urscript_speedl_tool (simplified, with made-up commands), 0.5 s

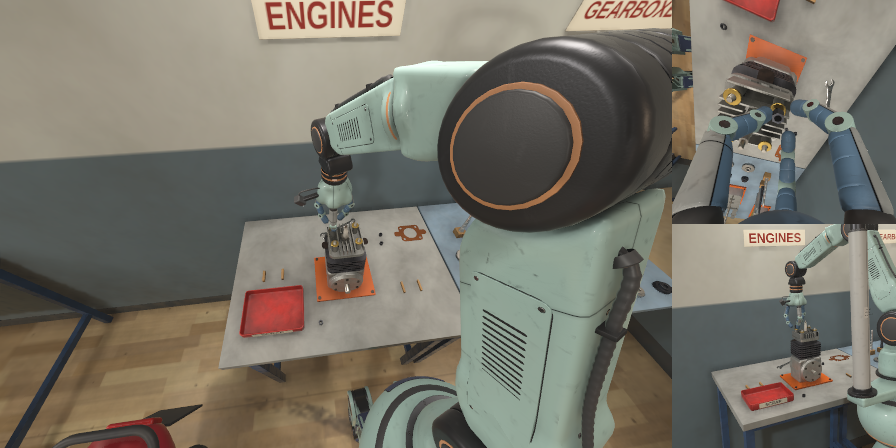R -4 475 414, 0 100 0, 6 0 100, 29, tips 0 -24 149, 25 3 148, -13 14 145. Base. Head -8 50. Camera 744, 0 76 64, 100 0 0

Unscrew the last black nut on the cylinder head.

speedl(in_tool([0.018, -0.024, 0.000, 0.00, 0.00, 0.00]), a=5)
rq_move(207)
set_thumb([0.000, 0.000, 0.000])
set_index([0.002, -0.005, -0.002])
set_middle([0.000, 0.000, 0.000])
set_base([0.000, 0.000, 0.000])
set_head([0.00, 0.00])
